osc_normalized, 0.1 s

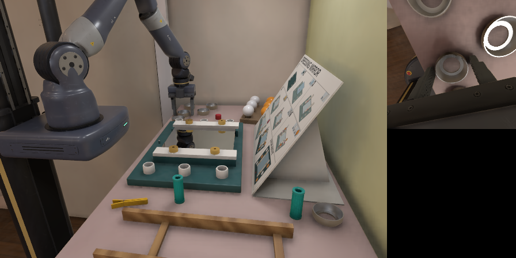R 299 402 16, 1 0 -100, 100 1 1, 67. Base. Camera 558 -658 375, -19 91 -37, 98 18 -5

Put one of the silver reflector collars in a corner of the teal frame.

[-0.001, -0.005, 0.001, 0.002, 0.014, 0.000, 0.08, 0.000, 0.000, 0.000]
